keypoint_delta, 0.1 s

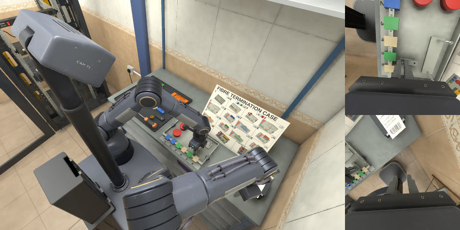R 245 652 202, 0 100 0, 28 0 -96, 26. L 152 852 482, -1 100 0, 65 0 76, 8. Base. Camera 902, 2 76 65, 100 -2 0

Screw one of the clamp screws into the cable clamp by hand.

R500500500500500500500500500 L500505501496499494506499505 B500500500
